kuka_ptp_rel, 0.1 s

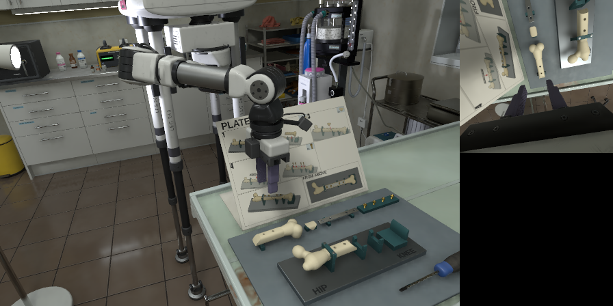R joints 60 108 -93 98 -73 85 -50, 750 -92 177, 0 -1 -100, 100 -5 0, 40. Torso joints 670. Base. Camera 1256 -398 552, -82 35 -45, 43 90 -7

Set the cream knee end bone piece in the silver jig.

PTP_REL {A1 -0.59, A2 -0.80, A3 -0.85, A4 -0.59, A5 -0.81, A6 -0.59, A7 -0.10}
